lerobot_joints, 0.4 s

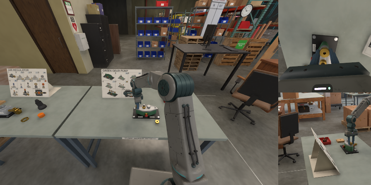R joints -13 34 18 90 -13 58 109, 561 229 91, 1 -2 -100, 96 27 0, 30. Torso joints 483. Camera 10 159 649, 80 8 -60, 10 -99 0
{"j1.pos": -12.6, "j2.pos": 33.7, "j3.pos": 17.9, "j4.pos": 90.4, "j5.pos": -13.1, "j6.pos": 58.1, "j7.pos": 109.3, "grip.pos": 28, "t1.pos": 483.4}

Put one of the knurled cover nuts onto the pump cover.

{"j1.pos": -11.3, "j2.pos": 33.5, "j3.pos": 19.7, "j4.pos": 90.9, "j5.pos": -14.2, "j6.pos": 58.0, "j7.pos": 102.2, "grip.pos": 42, "t1.pos": 483.4}
